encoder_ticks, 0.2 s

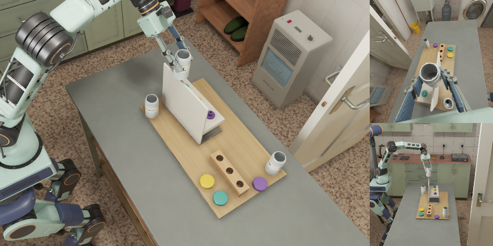R joints 34 30 63 89 112 -86 103, 587 -87 345, 27 -61 -75, -91 -41 1, 49. Torso joints 339. Base. Camera 110 -702 1142, 36 42 -83, 83 -55 8
2440,2386,2762,3060,3321,1074,3217,49,339,0,0,2048

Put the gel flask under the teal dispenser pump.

2308,2484,2692,2930,3266,1002,3251,40,339,0,0,2048
